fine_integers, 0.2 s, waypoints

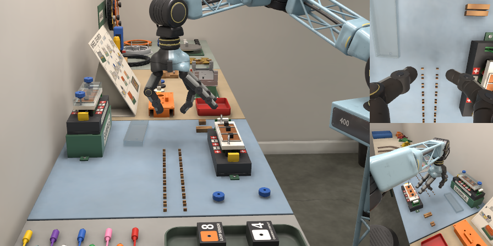R 571 -347 126, -2 0 -100, -93 38 2, 48, tips 0 -36 176, 30 125 157, 0 35 178, -30 124 158. Camera 1043 862 558, -37 -86 -35, -92 39 0
57111,-34747,12606,17451,-25927,-249,4805,0,-3625,17574,3034,12500,15674,0,3509,17808,-3034,12362,15793

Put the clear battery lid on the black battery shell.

60597,-40221,11086,17242,-26107,-127,6993,0,-4925,17574,3034,12466,15710,0,4709,17808,-3034,12459,15705
